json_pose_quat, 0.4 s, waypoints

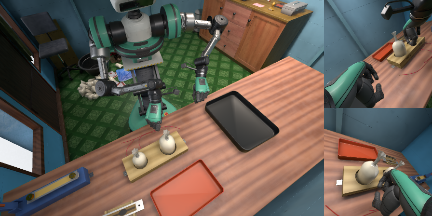R 560 -23 127, 8 7 -99, 89 -46 4, 4, tips 17 32 106, 18 59 107, 6 43 74, -10 40 66, -21 39 60. L 473 208 139, 21 -25 -95, -95 17 -25, 4, tips 17 -33 106, 18 -60 108, 6 -43 74, -10 -40 66, -21 -39 60. Base. Camera 947 -85 796, -59 12 -80, 28 96 -5
{"right": {"position": [0.560, -0.023, 0.127], "rotation": [0.009, -0.854, -0.518, -0.050], "gripper": 0.004, "thumb": [0.017, 0.032, 0.106], "index": [0.018, 0.059, 0.107], "middle": [0.006, 0.043, 0.074], "ring": [-0.010, 0.040, 0.066], "little": [-0.021, 0.039, 0.060]}, "left": {"position": [0.473, 0.208, 0.139], "rotation": [0.000, 0.622, -0.766, 0.166], "gripper": 0.004, "thumb": [0.017, -0.033, 0.106], "index": [0.018, -0.060, 0.108], "middle": [0.006, -0.043, 0.074], "ring": [-0.010, -0.040, 0.066], "little": [-0.021, -0.039, 0.060]}, "base": [0.000, 0.000, 0.000]}

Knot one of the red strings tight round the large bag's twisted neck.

{"right": {"position": [0.570, 0.026, 0.116], "rotation": [0.020, -0.878, -0.476, -0.038], "thumb": [0.017, 0.033, 0.107], "index": [0.018, 0.061, 0.108], "ring": [-0.010, 0.041, 0.066]}, "left": {"rotation": [0.001, 0.622, -0.765, 0.166], "index": [0.018, -0.061, 0.108], "little": [-0.021, -0.038, 0.060]}}
